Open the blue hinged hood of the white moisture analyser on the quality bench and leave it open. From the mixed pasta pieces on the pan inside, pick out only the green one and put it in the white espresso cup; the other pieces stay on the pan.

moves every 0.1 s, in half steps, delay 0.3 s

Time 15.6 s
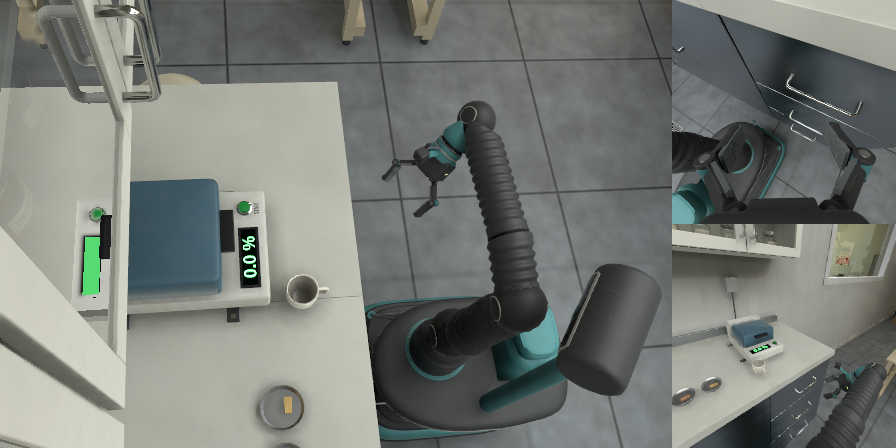C566 R566822411442567454441505580096e616797344

hold
R500494500
R500482500e500482500
R500464500e500464500
R500452500e500454500
R500448500e500456500
R500452500e500458500
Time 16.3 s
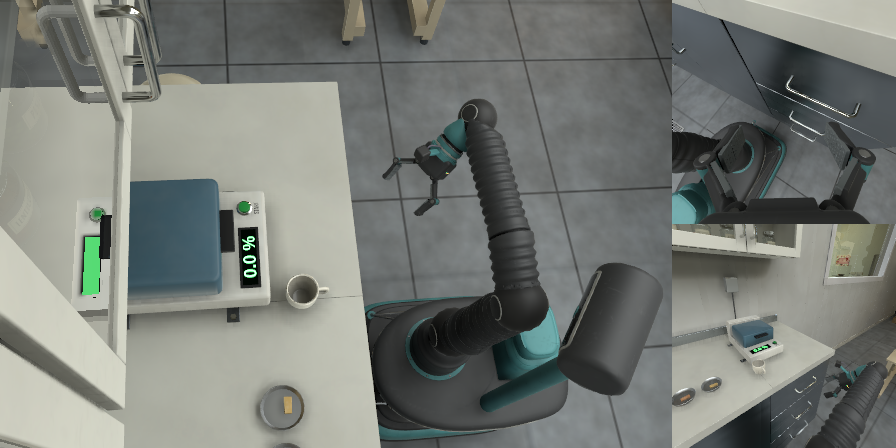C566 R566819411442567454441505580096e616795344

R500458500e500458500
R500462500e500458500
R500470500e501458498
Re501474498
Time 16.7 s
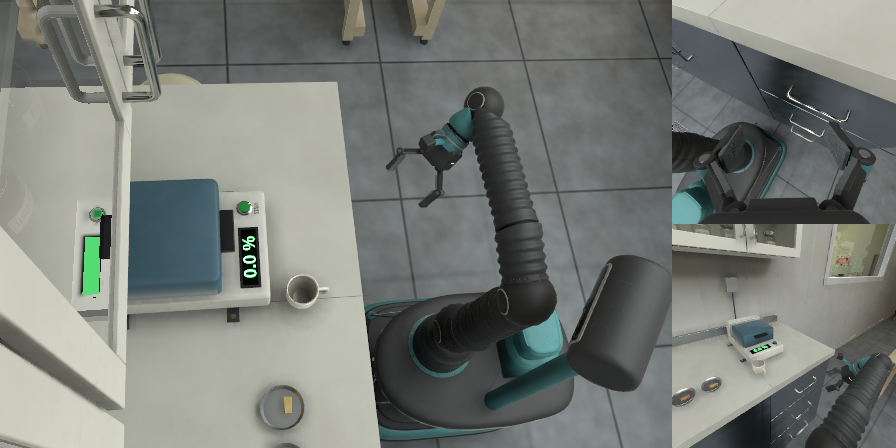C566 R566808411442567454441505581096e615786344

hold
hold
hold
R500498500
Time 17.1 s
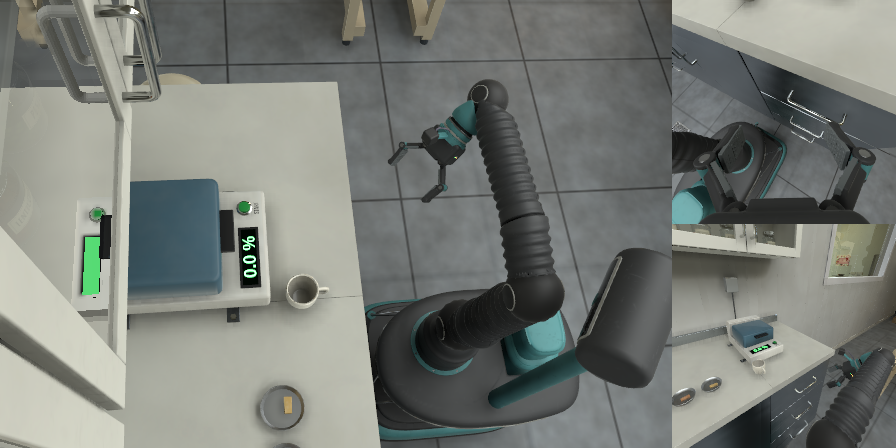C566 R566804411442567453441505580096e616778344

R498498499
R493492496500502500500
R483486488499504502493
R467476479499506504500
R453466470501510504478
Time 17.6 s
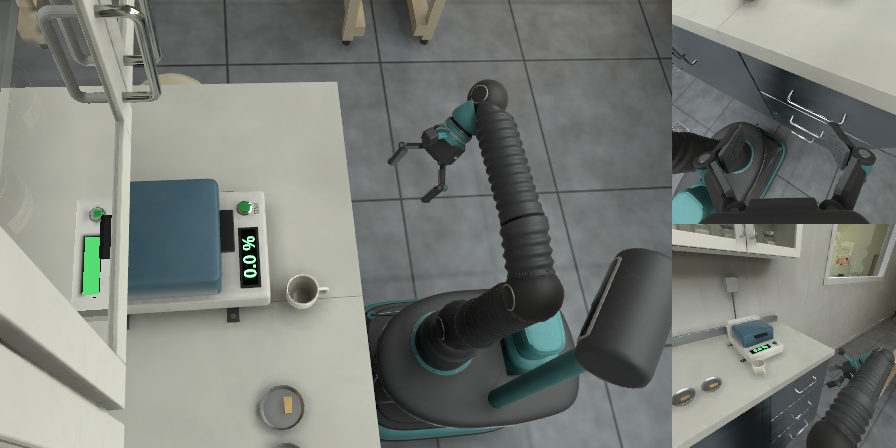C566 R566803411442567454441505581096e616778344

R439458461500514506500
R431454455499516508472
R427456453498516508500
R425456451498518508477
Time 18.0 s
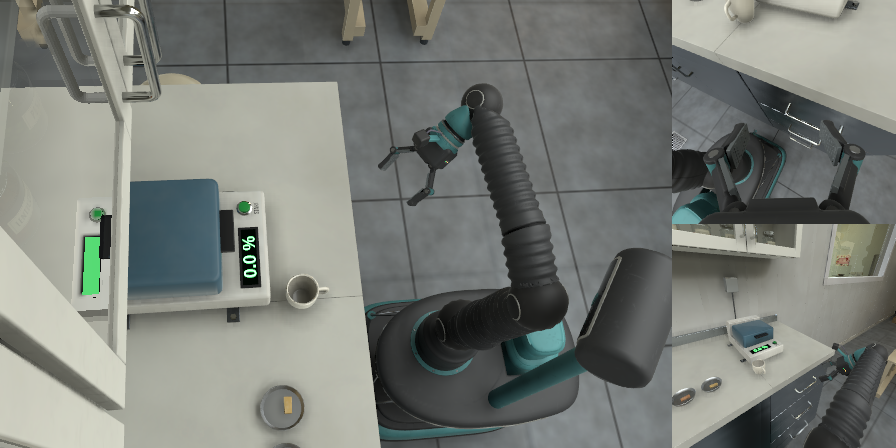C566 R558798406438566457446504584078e617779340

R423460452499518510500
R422462450499518510476
R424466450499518510500
R443476463499514508500
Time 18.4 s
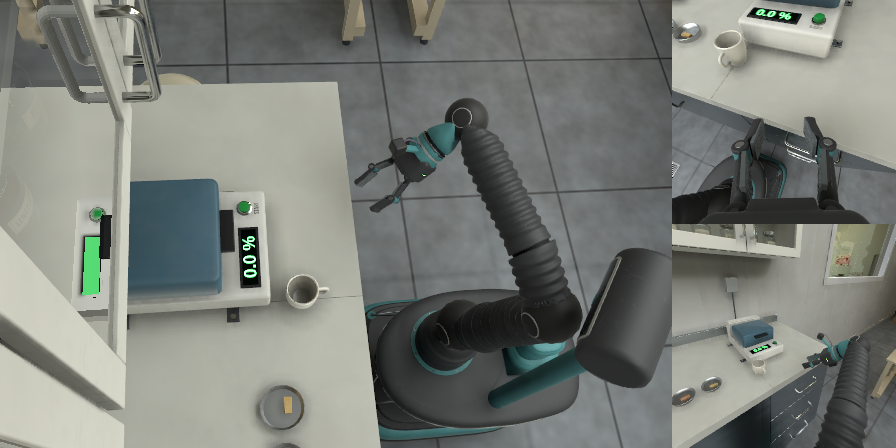C566 R540788394430562465457502590043e626781334

R474490483
hold
hold
hold
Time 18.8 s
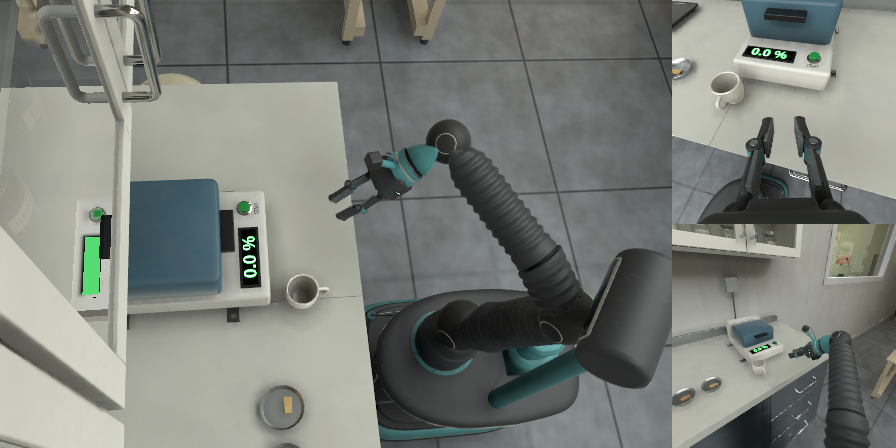C566 R528783387424559472466501594026e632781335

R487500502500504500473
R472500502500506500500
R452500499499510497500
R433500493500514500500
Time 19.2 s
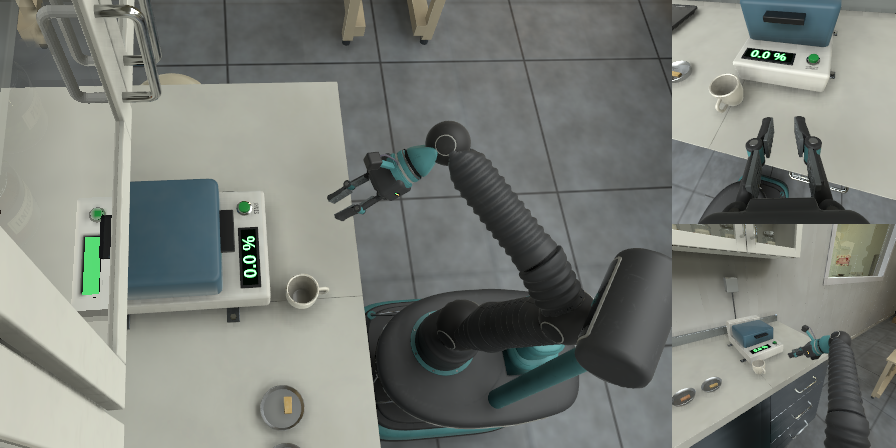C566 R528783387423558473467500594026e633781335

R418500482501518503500
R411498469500520506500
R409494456499518510500
R414492447498516512500
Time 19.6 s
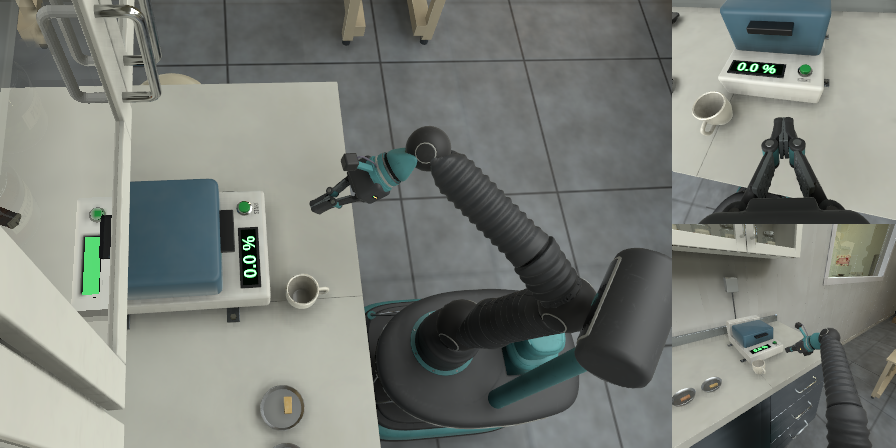C566 R516783386422559479474501597000e632780340

R422494448498512512500
R426500455498508512500
R432506470
R438510482
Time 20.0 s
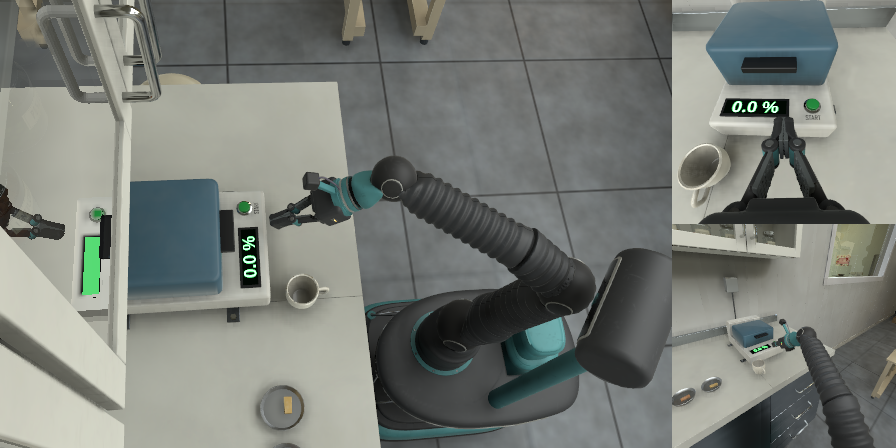C566 R496782375416553489487500599000e631779350

R450502492499500504500
R463492497
R477480499
R487472500501500503500
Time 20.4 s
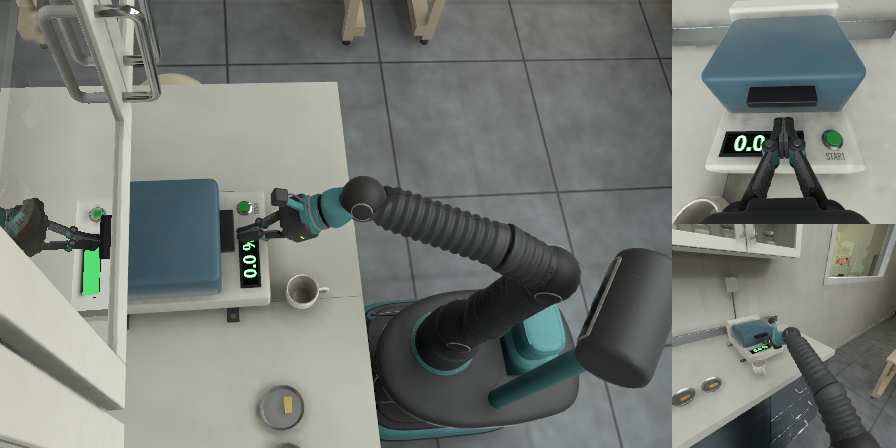C566 R483783371414550490489500599000e623778354

R494462500501500504500
R496452499500500506500
R496440499498500508500
R494430500498500508500
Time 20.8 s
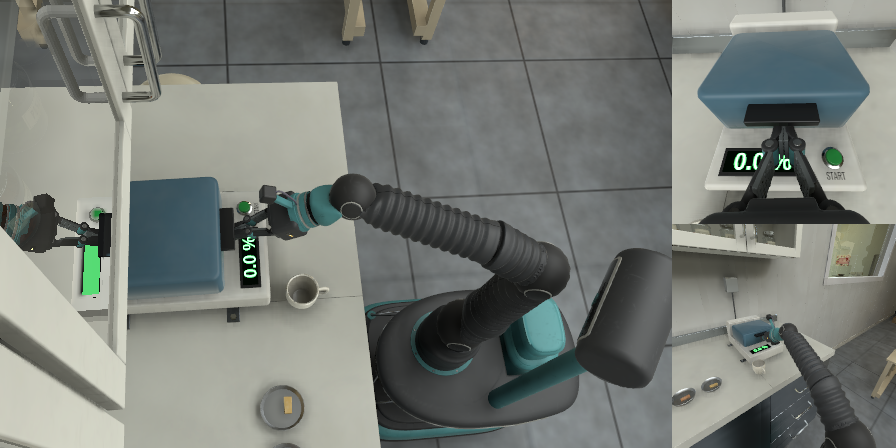C566 R480779371413549490489500599000e620778355

R487420500499500510500
R482414498500500515500
R475410498498500518500
R471410499498500520500
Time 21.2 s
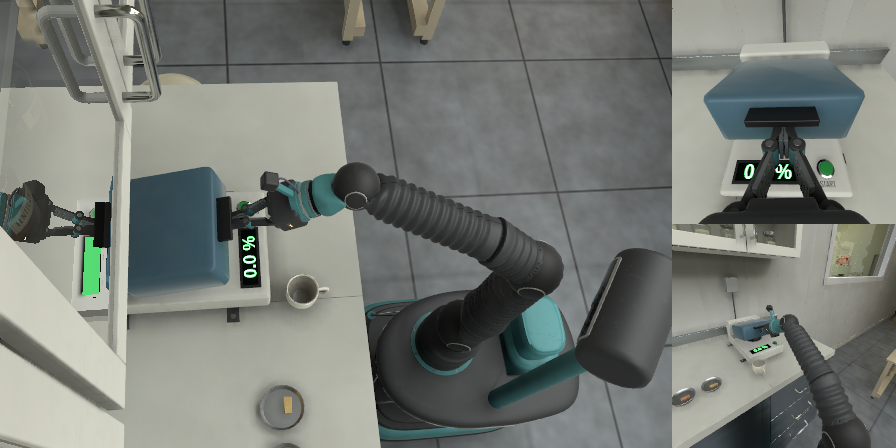C566 R478763370411544490489501599000e615777356

R463414499496500524500
R453418495498500527500
R445426495498500527500
R440434496498500525500
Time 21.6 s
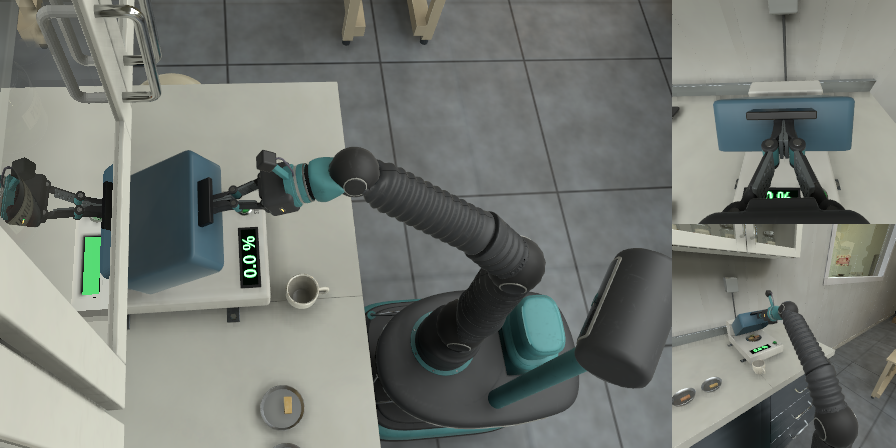C566 R473747370406533489489500599000e609777358

R438446497497500522500
R439456495498500520500
R440464496498500518500
R445472495499500516500
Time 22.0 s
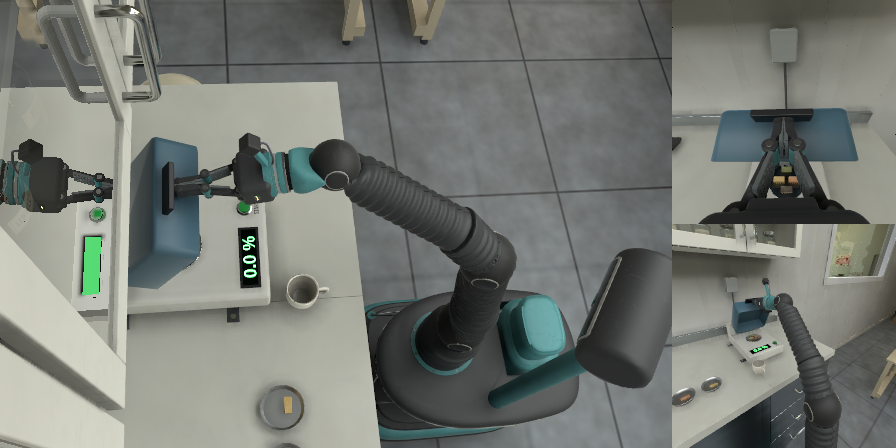C566 R461732369402517489489500599000e596779360

R453482497498500514500
R461488498499500510500
R473492498499500508500
R484496499
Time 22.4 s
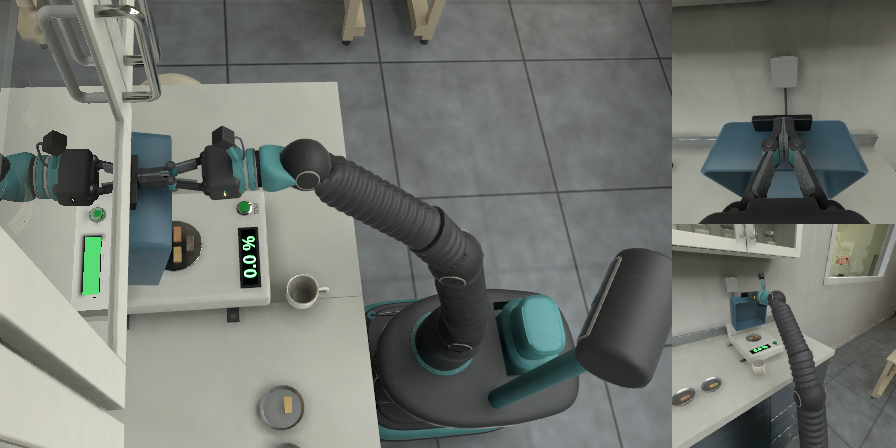C566 R449725368401505489489500599000e582782362

R492498499
hold
hold
hold
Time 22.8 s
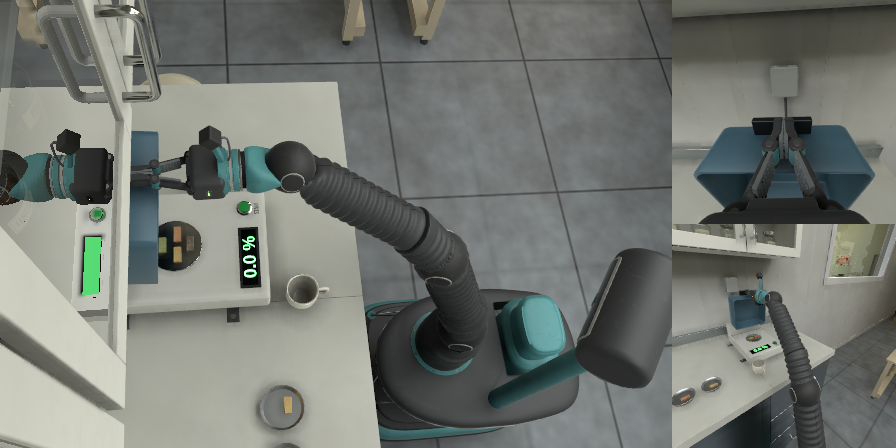C566 R444723368401500489489500599000e575785363

R510502501501500498500
R527504502499500496500
R551504504501500492500
R570508506502500488512
R578522506502502482500
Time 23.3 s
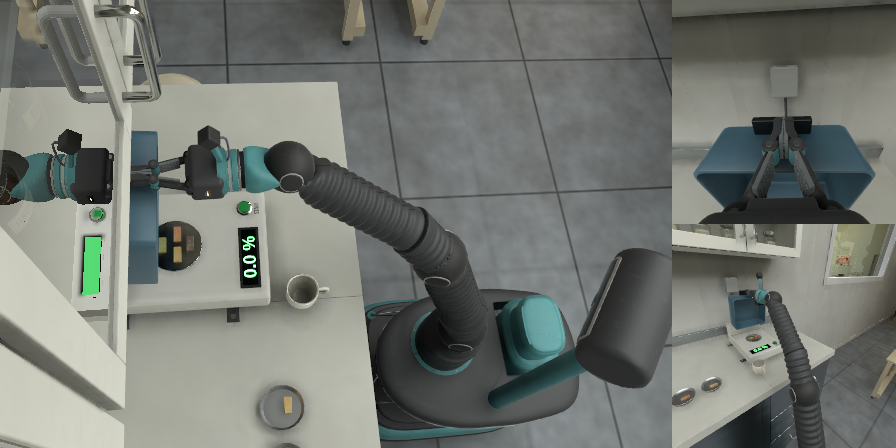C566 R444723368401500489489500599000e576785363

R572540504502502475529
R553562504503502470500
R532580504503502465540
R516596501503502463535
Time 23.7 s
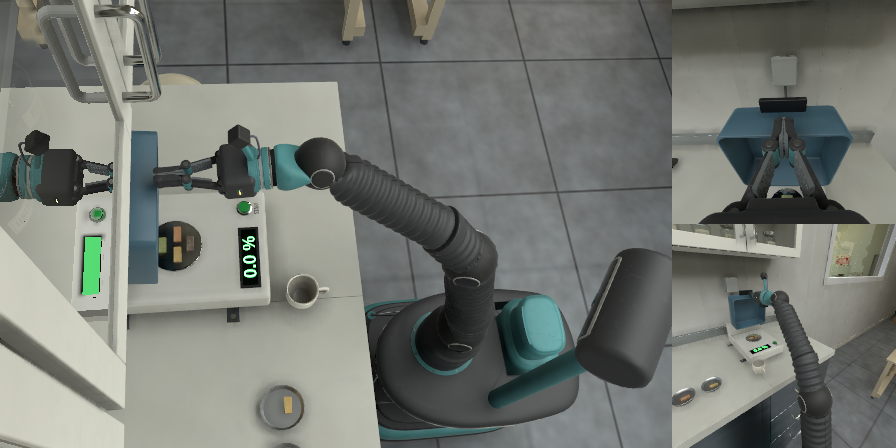C566 R458726369401509489489500599000e590780361

R507602498503502465500
R494602498504502468500
R484598499503500472500
R473592498501500477500
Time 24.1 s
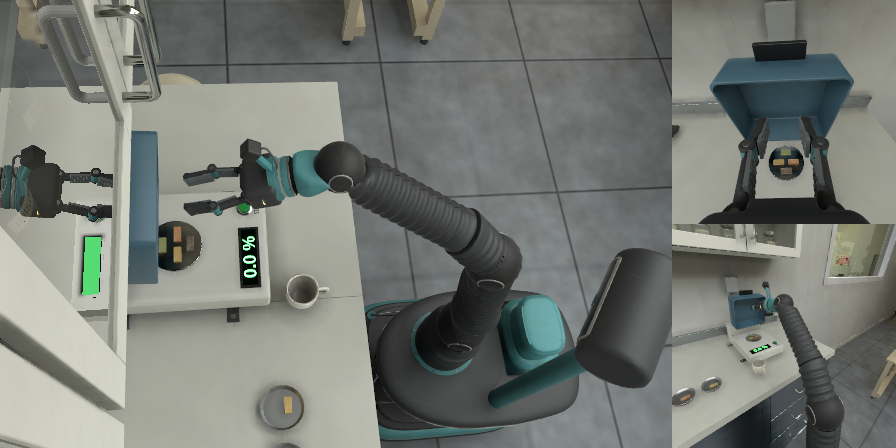C566 R466742370405531491491501600046e599778359

R465588497501500484500
R465578497502500488500
R471564499501502490500
R479544500501502492500
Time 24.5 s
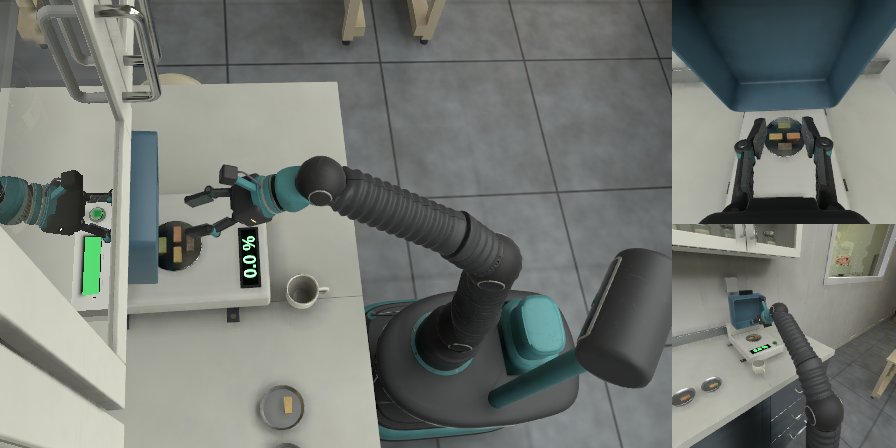C566 R463763369414550492492500600045e598779359

R486528498
R494510498501500498500
R498504499
hold
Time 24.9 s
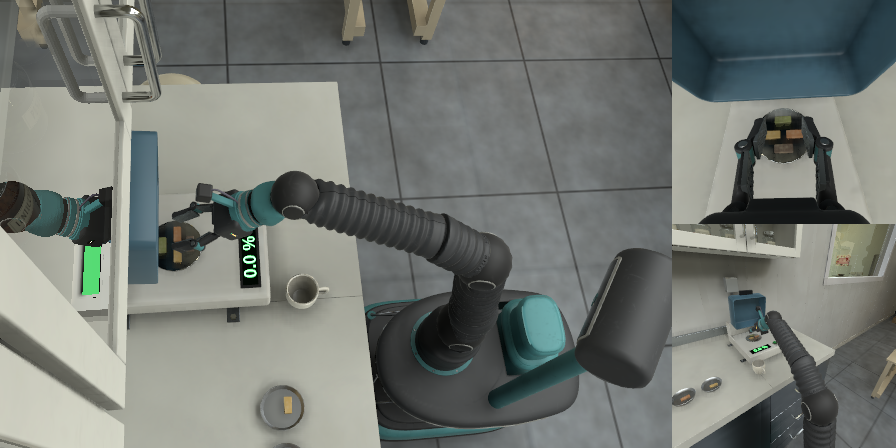C566 R457777369418556494492500600045e594779360

R500500500
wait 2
R494504500
R484510499
R472518497
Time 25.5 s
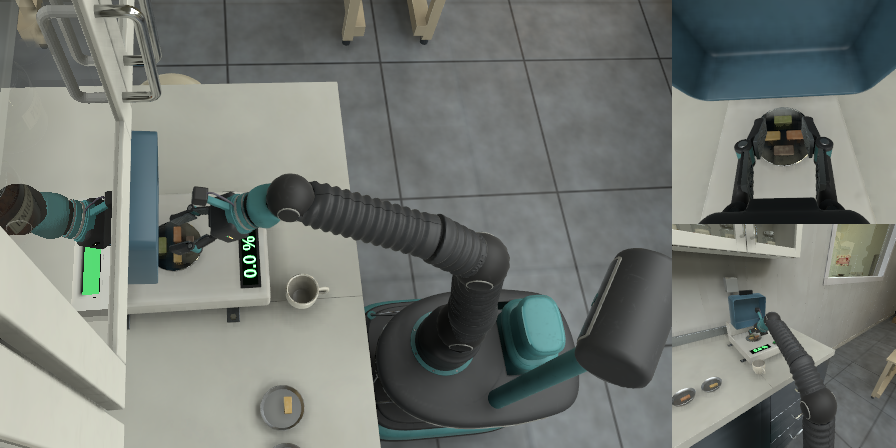C566 R456779369418557494492500600045e593779359

R468524496
R470524497500498500500
R478520497
R485514500
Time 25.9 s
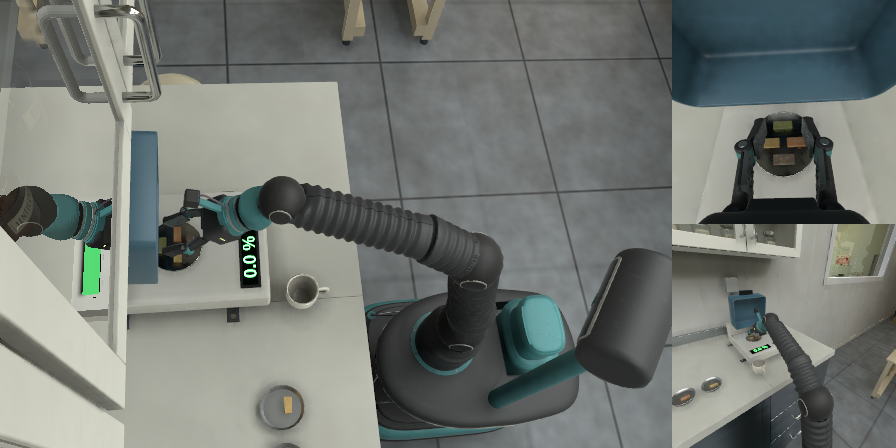C566 R451782368418557494492500600045e589780360

R492510499
hold
hold
hold
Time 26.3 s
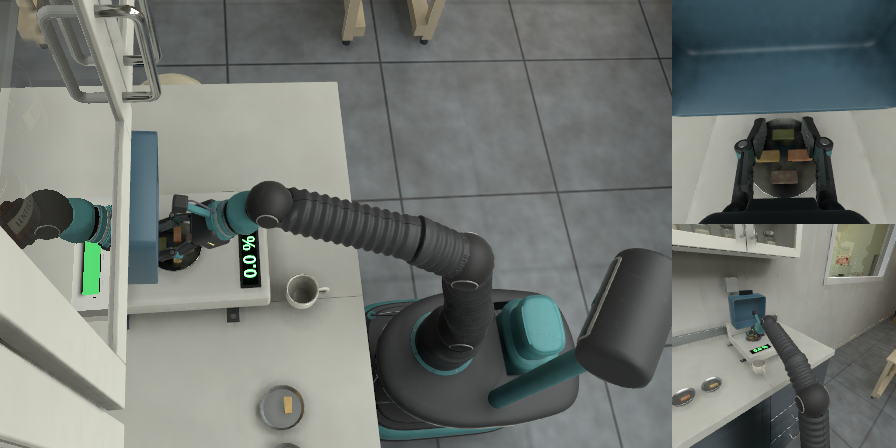C566 R447786368418557493492500600045e586781360

R500500500500500500478
hold
hold
hold
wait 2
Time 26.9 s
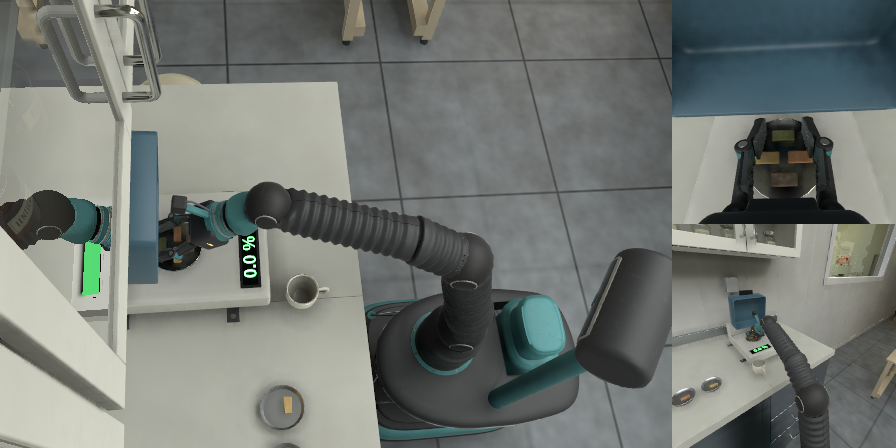C566 R447786368418557493492500600045e586781360

hold
hold
R504496501
R508490501
R519482500
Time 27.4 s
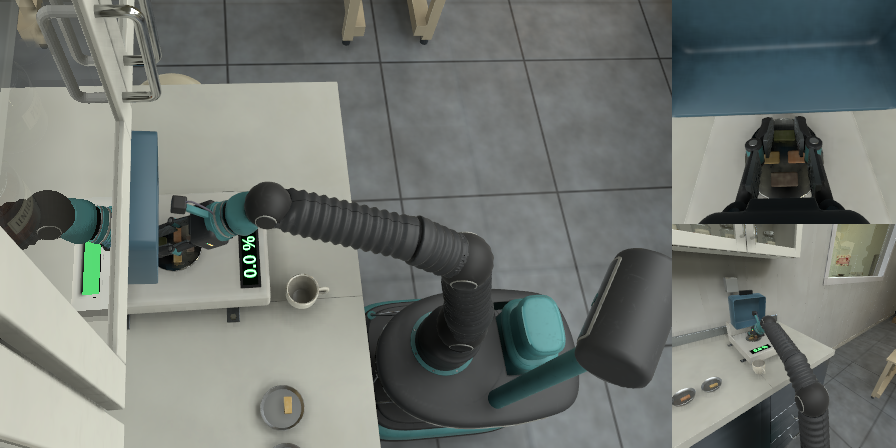C566 R447786368418557493492500600027e586781360

R531476502
R550468501
R564464497500498500500
R576466491500496500500
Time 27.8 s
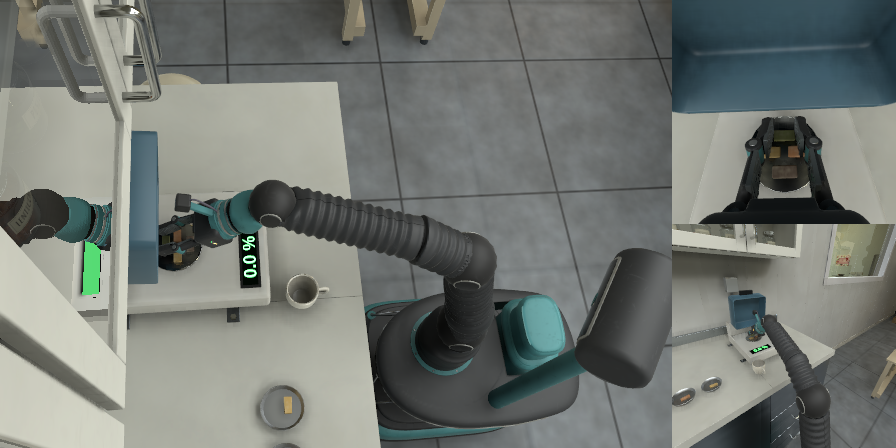C566 R451783368418557493492500600027e589780360

R585476485
R591484477501494498500
R594494469501494498500
R596502463499494497500
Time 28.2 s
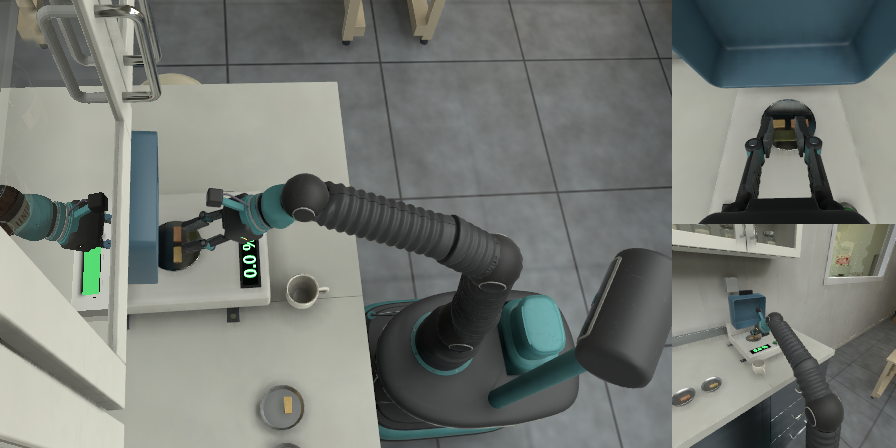C566 R464777367418557492490500599027e599778359

R597506460499492497500
R595508459501492498500
R593510460500492500500
R583516464
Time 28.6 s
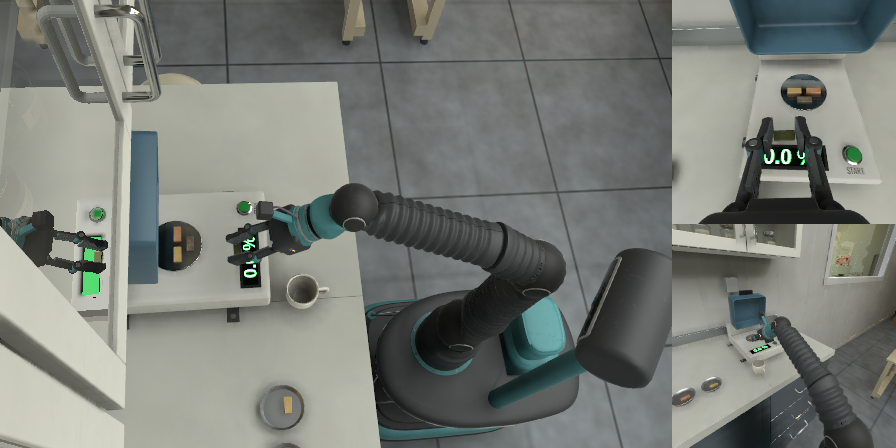C566 R484776360419557488486500599027e618777356

R570524470499496497500
R554532477501496498500
R539536483
R525532489
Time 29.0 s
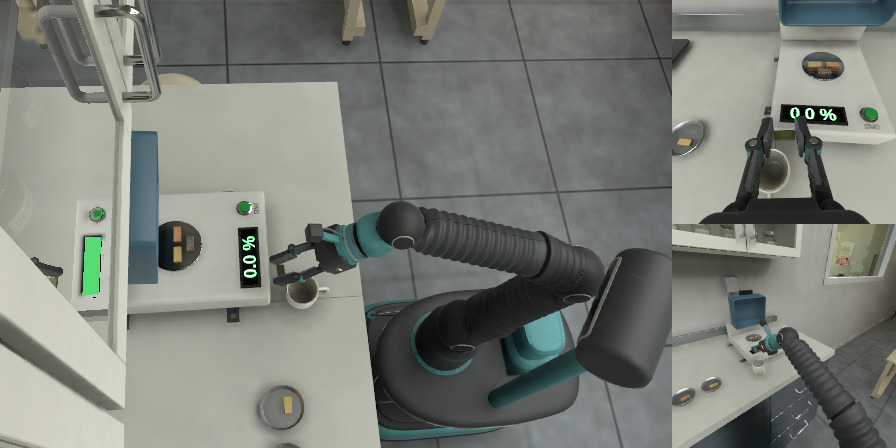C566 R503779352419556485482500598027e638780355

R514526494
R505518497
R503510499
R500504500
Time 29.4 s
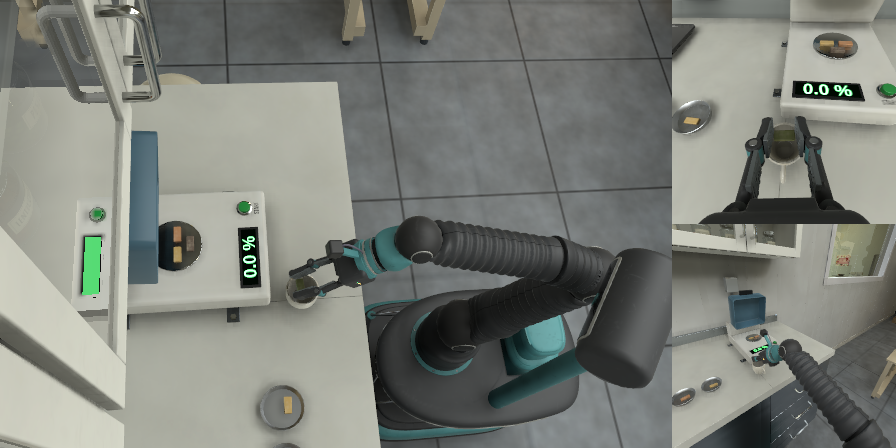C566 R511786349419557484480500598027e648783356

hold
hold
R499500502500500500510
hold
R500500500
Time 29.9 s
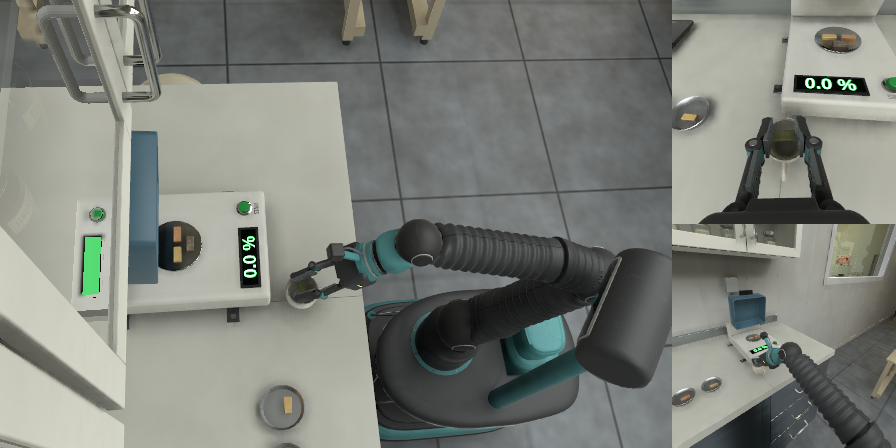C566 R511787348419557484480500598027e650784356

hold
hold
hold
hold
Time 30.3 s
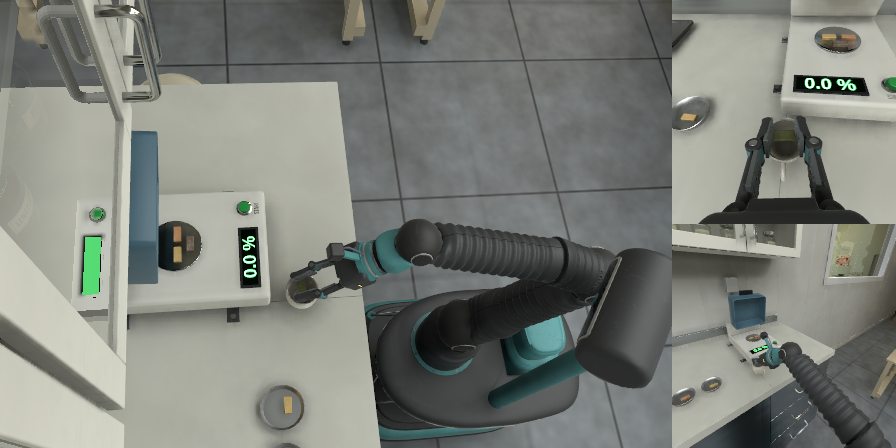C566 R511788348419557484480500598028e650784356

hold
R500496500
R502490501
R510480503500500500511
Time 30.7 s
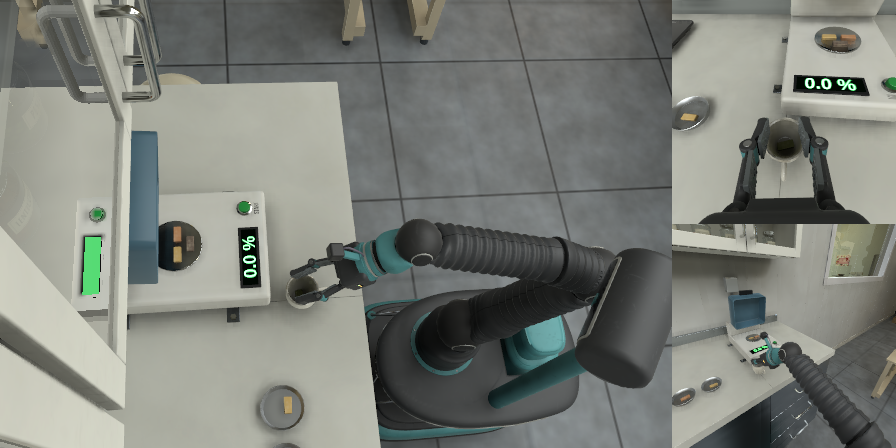C566 R511788348419557484480500598037e650784356

R518466504
R528452505500500500525
R537438508
R543434510500500500532
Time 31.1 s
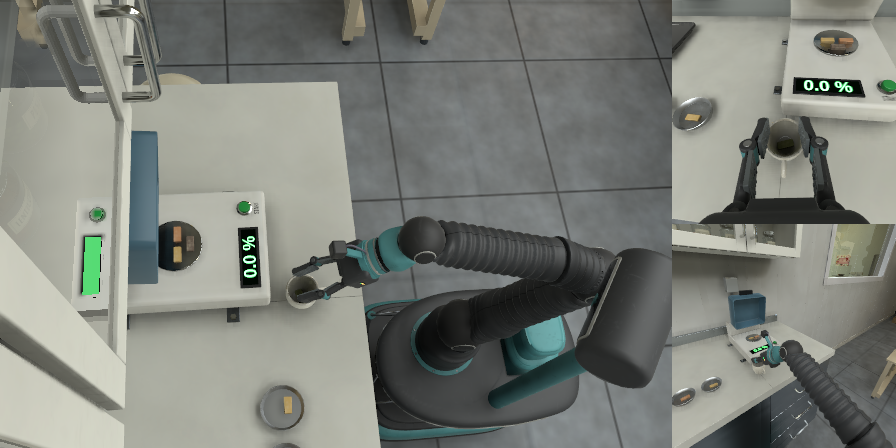C566 R513784349419557484480500598037e650784356

R541436509
R536450507
R523466505
R513480504
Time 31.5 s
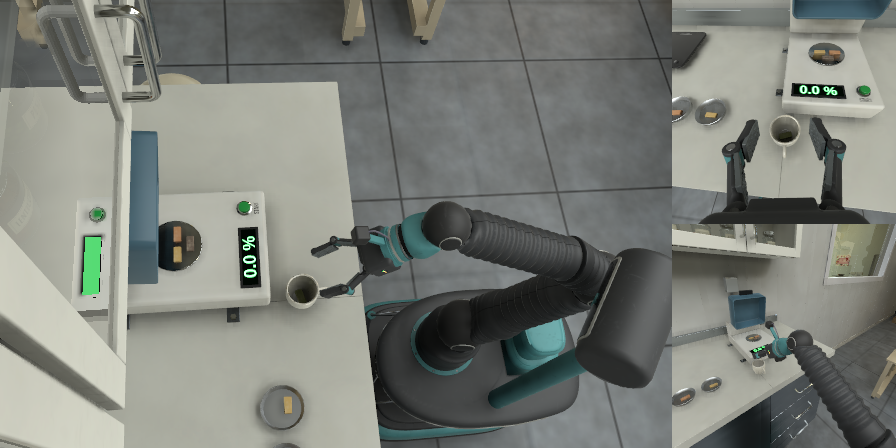C566 R521772350419557484480500598070e652785354

hold
hold
hold
hold
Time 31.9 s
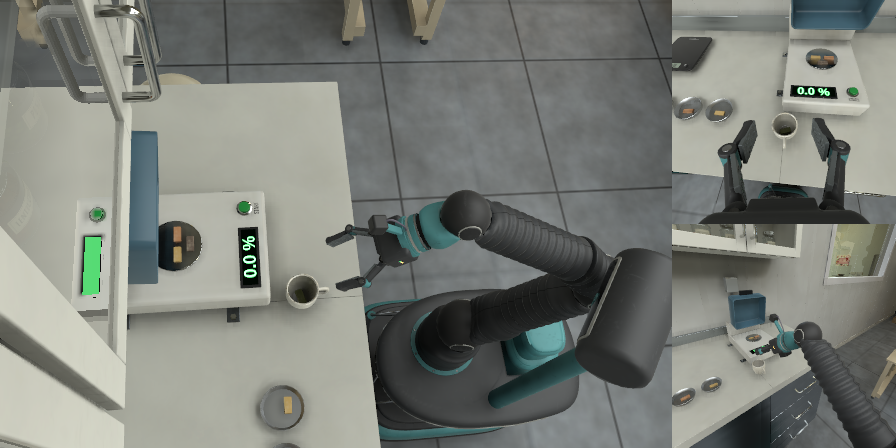C566 R525765351419557484480500598069e652785353

hold
hold
hold
hold
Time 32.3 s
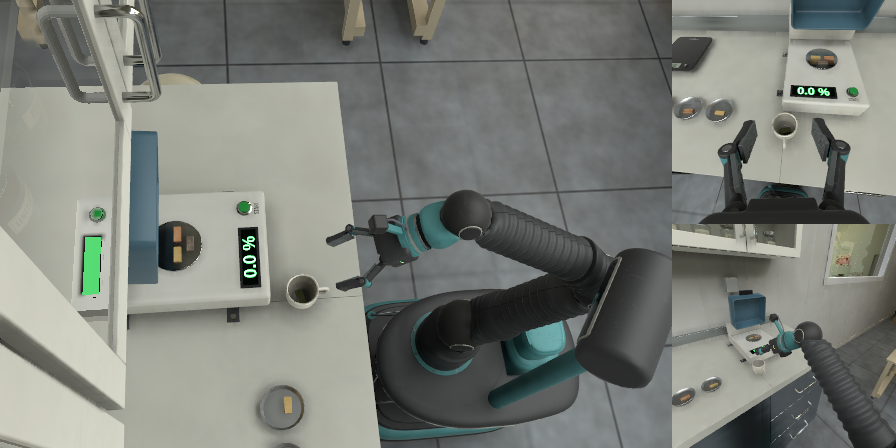C566 R525765351419557484480500598069e652785353

hold
hold
hold
hold
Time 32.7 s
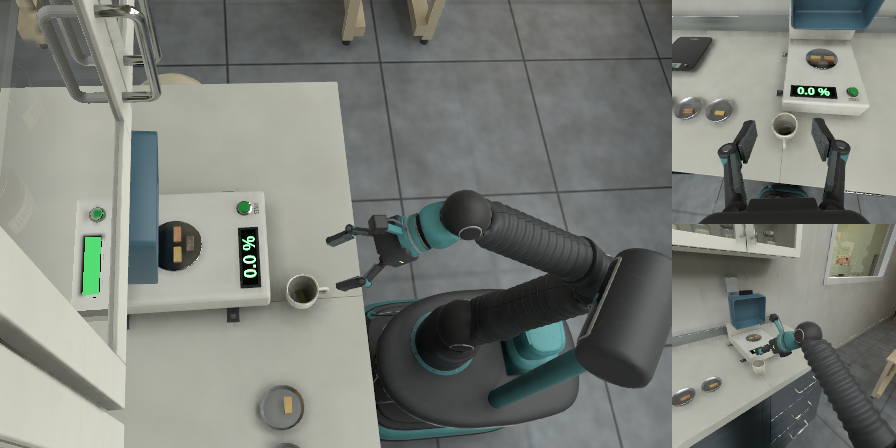C566 R525765351419557484480500598069e652785353

done
